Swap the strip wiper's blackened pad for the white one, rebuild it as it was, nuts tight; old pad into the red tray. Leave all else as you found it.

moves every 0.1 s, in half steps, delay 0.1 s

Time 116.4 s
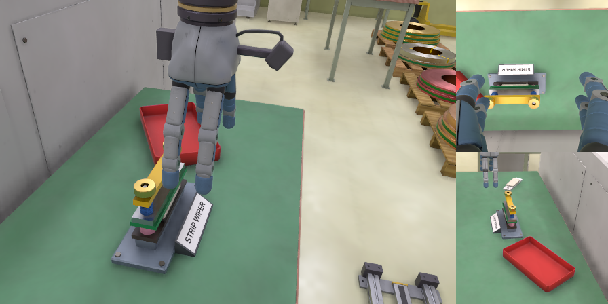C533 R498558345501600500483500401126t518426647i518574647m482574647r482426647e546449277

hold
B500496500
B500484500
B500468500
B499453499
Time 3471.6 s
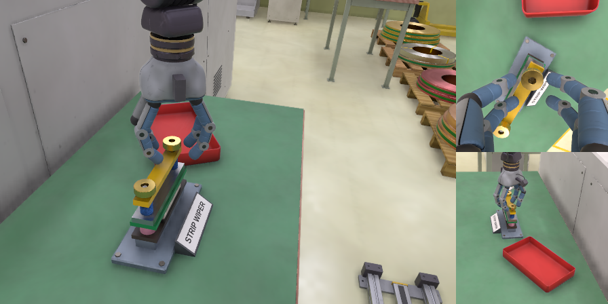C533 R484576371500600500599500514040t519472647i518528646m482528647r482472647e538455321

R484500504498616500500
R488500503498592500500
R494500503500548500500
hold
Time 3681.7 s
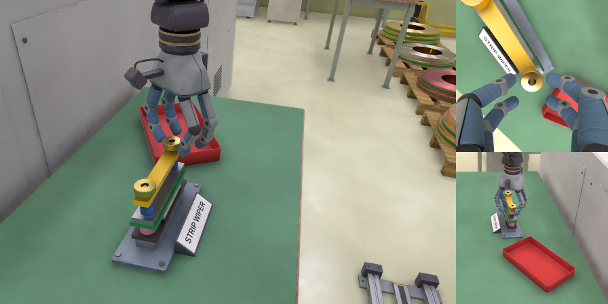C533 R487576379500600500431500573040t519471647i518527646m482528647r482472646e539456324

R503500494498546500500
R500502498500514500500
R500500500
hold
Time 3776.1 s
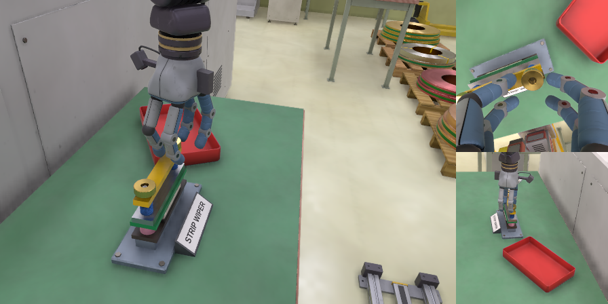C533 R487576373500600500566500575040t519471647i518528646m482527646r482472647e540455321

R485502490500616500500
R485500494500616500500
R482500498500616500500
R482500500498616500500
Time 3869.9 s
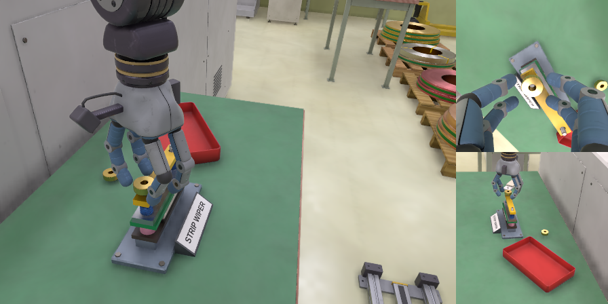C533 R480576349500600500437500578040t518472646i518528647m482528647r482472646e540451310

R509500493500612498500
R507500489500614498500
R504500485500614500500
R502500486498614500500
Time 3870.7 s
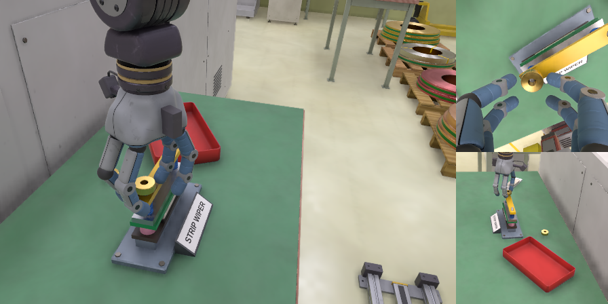C533 R481577344500600500572500570040t518472646i518528647m482528647r482472646e541450308

R485500492500606500500
R489500495500570500500
hold
R500500500
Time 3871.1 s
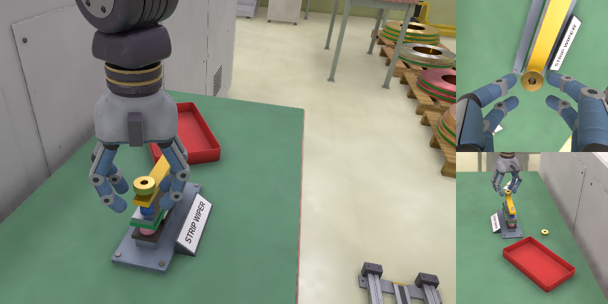C533 R479576343500600500599500517040t518472646i518528647m482528647r482472646e539450307

hold
R500500500500500500500t500501501i500498500m500498500r500501500
R500500500t500504501i500494500m500495500r500505500
Rt500508500m500495500r500508500
Rt500506500i500494500m500495500r500505500
Rt500506500i500494500m500495500r500505500
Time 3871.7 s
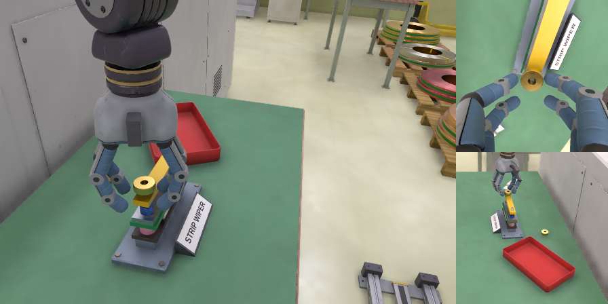C533 R479577343500600500599500516030t518477647i518523647m482524647r482477647e539450307

Rt500501500i500498500m500498500r500501500
Rt500505498i500493497m500494498r500506498
Rt500509496i500487495m500489496r500512496
R500500500500498500500t500512495i500483493m500485494r500515494
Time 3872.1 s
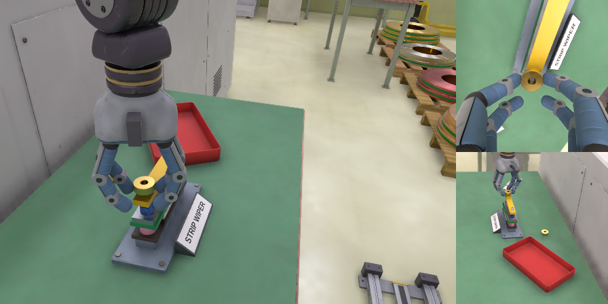C533 R479577343500600500599500516026t518479647i518521647m482519646r482481646e539450307

R502500500500490500500t500511496
R504500502500478500500t500512496i500482494m500492497r500507497
R506500503500460500500m500497499r500503499
R508498503500440500500m500498500r500502500
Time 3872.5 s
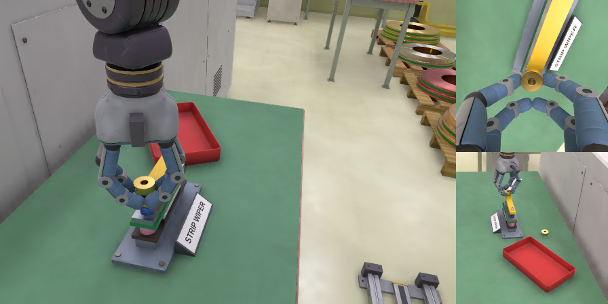C533 R479577343500600500596500527024t518480646i518520646m482507641r482493641e539450307

R511498507500416502500
R513498511500396502500
R512500513500388500500
R508500515502386500500
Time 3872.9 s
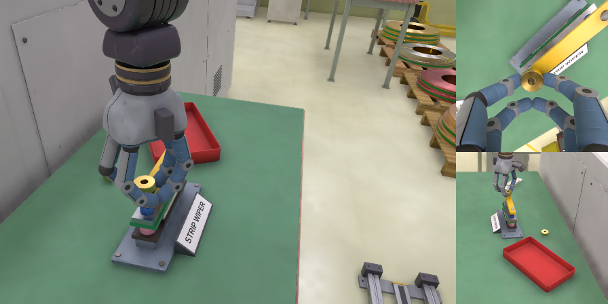C533 R482576345500600500563500577024t518480646i518520646m482507642r482493642e541450308

R504500518502386502500t500511497i500484495m500499500r500501500
R502500518500384502500
R498500516500384500500t500510497i500485495m500501500
R494500517500386500500t500509497i500486496r500499501
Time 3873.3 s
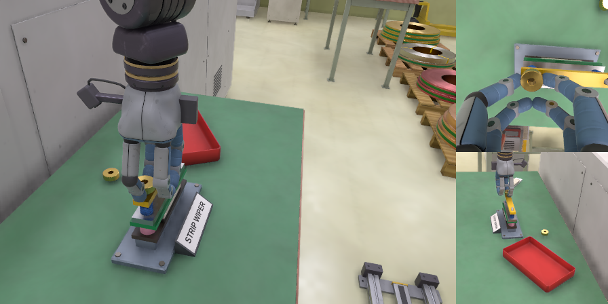C533 R483577348500600500488500599024t518480647i518520647m482507642r482493642e541450309

R492498515500386502500t500507497i500489496m500504501r500497501
R489498513500386502500t500506498i500491497m500505502r500495502
R485498510502384502500r500495502
R483500508502384500500t500508498i500489497m500501501r500498501
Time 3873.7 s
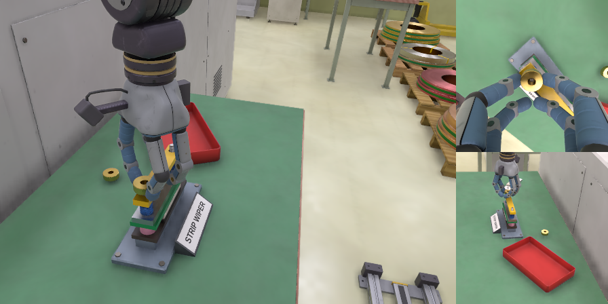C533 R481576351500600499421500561025t518480647i518521647m482511643r482490643e539451311

R482500504502386500500t500510497i500487496m500497499r500503499
R482500500500386500500m500496498r500504498
R483498496500386502500m500497499
R483498494500386502500t501509497i500489497m500501500r500499500
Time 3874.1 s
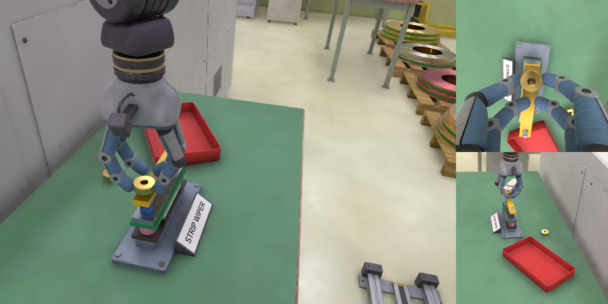C533 R477576352500600500401500485024t518480647i518520647m482509643r482491643e537452312

R485498490500386500500t501508497i500490497
R486500487500386500500t500507497i500491497m500503501r500497501
R490500485500384500500i500492497m500503501r500497501
R492500483500386502500t500509497i500490497m500500501r500500501
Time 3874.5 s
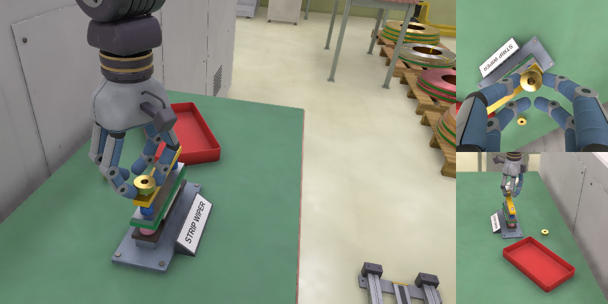C533 R474576350500600500442500419025t518479647i518520647m482511643r482490643e536453311

R496500482500386500500t500512496i500485495m500495498r500505498
R500498482500386500500t500513495i500484494m500493497r500507497
R504500481502386502500
R506500483500388502500t500512496i500485495m500498500r500502500
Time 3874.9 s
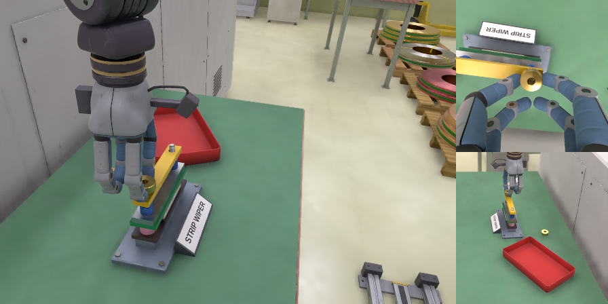C533 R474576346500600500519500402024t518480646i518520647m482507642r482493642e536452309

R507500487500406500500t500511496i500486495m500500501r500500501
R505498491500430500500
R504494496500462500500t500510497i500487496
R502492498500486500500i500488496m500501500r500499500
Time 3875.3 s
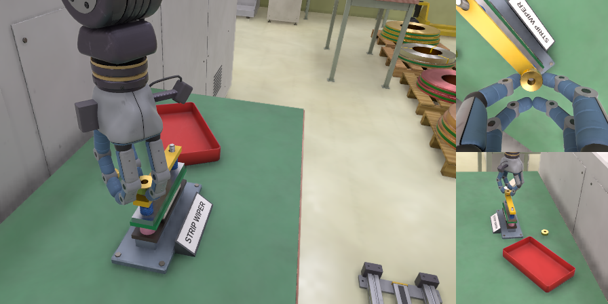C533 R475576344500600500571500429024t518480646i518520647m482508643r482493643e537452308

R500494500t500509497i500489496m500502500r500498500
Rt500508498i500490497m500503501r500497501
Rt500507498i500491497m500503501r500496501
Rt500508498i500490497r500498501
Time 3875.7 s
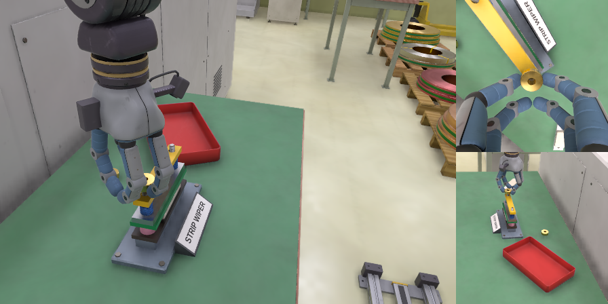C533 R475575344500600500572500431024t518480647i518520647m482510643r482491643e537451308

R500496500
R500480500
R500460496500506500500
R498450484500534500500t500507497i500491497m500501500r500499500
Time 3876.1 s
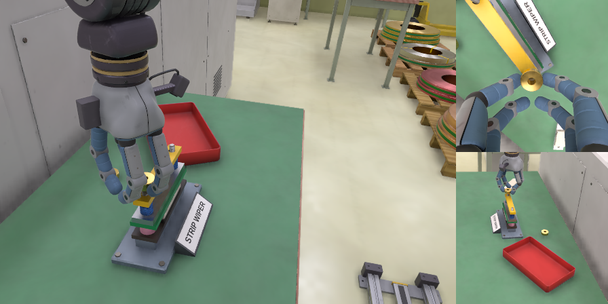C533 R475573344500600500572500431025t518480647i518521647m482511644r482489644e539450307

R497454470500564500500m500502500r500498500
R493472459500588500500t500506498i499492498
R493490455500602498500t500507498i499489497m500499500r500501500
R492500451498608498500t500511497i499484495m500494498r500506498
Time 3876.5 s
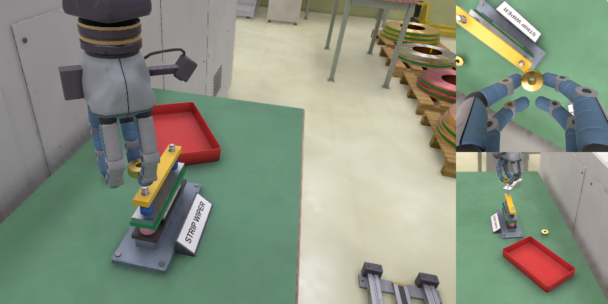C533 R474565338500600500533500406025t518480646i518521647m482513644r482488644e543448302

R492500451498608500500t500512496i499482494m500492497r500508497
R492498451498608500500t500513495r500507497
R492500453498608498500t500511496i499485495m500499500r500501500
R492500453498608498500t500509497i499488496m500503501r500497501
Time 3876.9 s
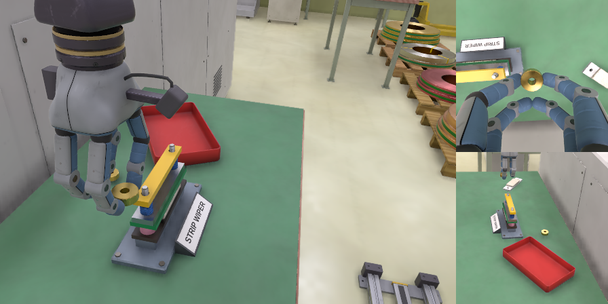C533 R472565328500600500459500409024t518481647i518520647m482507642r482493642e544447298

R492500451500608498500t500507498i499490497m500505502r500495502
R492500451500610498500t500506498i499491497m500505502r500495502
R492504453500608500500i499492498m500505502r500495502
R493520455498604500500i499492498r500497501
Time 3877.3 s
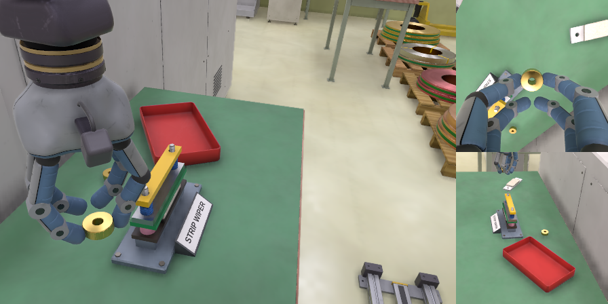C533 R471565318500600500407501462025t518480647i518521647m482511644r482489644e543447295

R493544457498594500500i499491497m500501500r500499500
R495576472498562500500t500507498i499489497m500498500r500502500
R497598488500530500500t500508497i499488496m500497499r500503499
R500610498t500509497i499487496m500496499r500504499
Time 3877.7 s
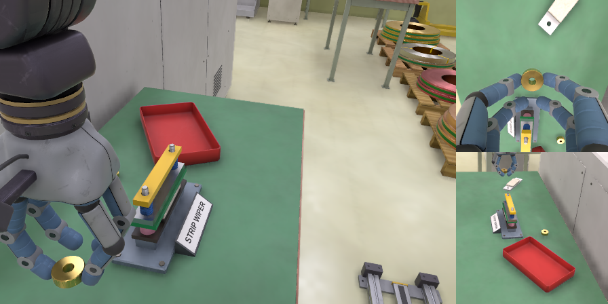C533 R470576311500600500401500516025t518480647i518521647m482513644r482488644e535450295

R500610500500502500500t500508497i499488496m500498499r500502499
R500600500t500507498i499489497m500501500r500499500
R500586500t500506498i499490497
R500560500i499491497m500503501r500497501
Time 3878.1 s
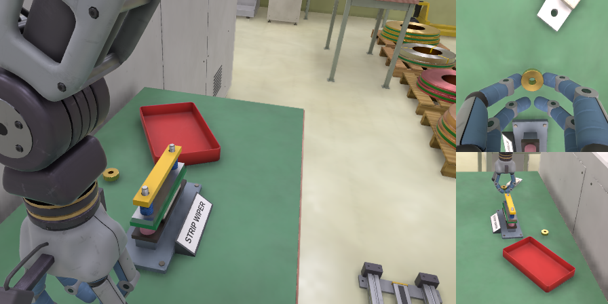C533 R470598311500600500402500518025t518480647i518521647m482511644r482490644e521458298

R500538500
R500516500i499490497m500501500r500499500
Rt500507498i499489497m500499500r500501500
Rt500510497i499486496m500495498r500505498
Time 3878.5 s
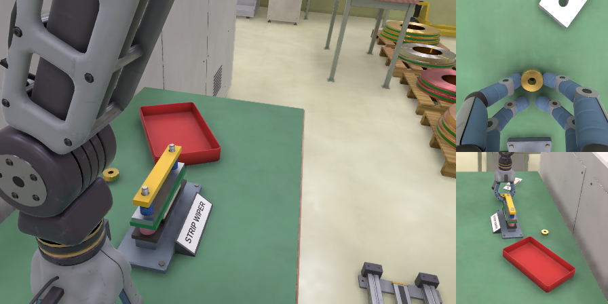C533 R470604311500600500402500518025t518480647i518521646m482513644r482488644e518460299

Rt500512496i499483495m500493497r500507497
Rt500509497i499487496m500495498r500505498
Rt500503499i500496499m500501501r500499501
Rt500499500i500501500m500505502r500495502
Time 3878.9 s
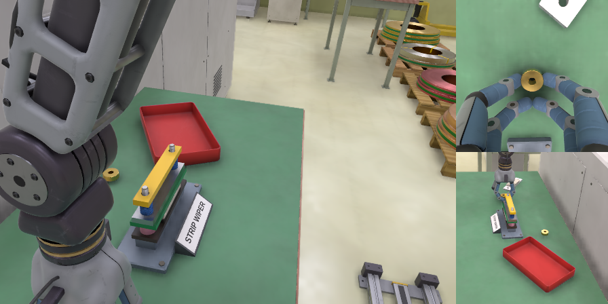C533 R470604311500600499402500518024t518481646i518521646m482508642r482493642e518460299

R500504500m500505502r500495502
Rt500498500i500501500m500505501r500495501
Ri500501500
Rt500496500i500504500m500504500r500496500
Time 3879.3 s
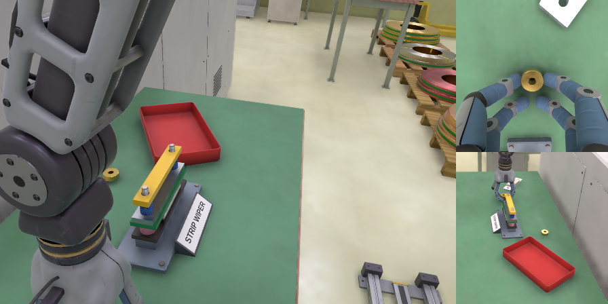C533 R470604311500600499402500518026t518479646i518522646m482513644r482487644e517461299

Rt500491501i500508501m500510501r500490501
Rt500489501i500510501m500512502r500488502
Rt500489501i500511501m500511502r500489502
Rt500491501i500510501r500493501
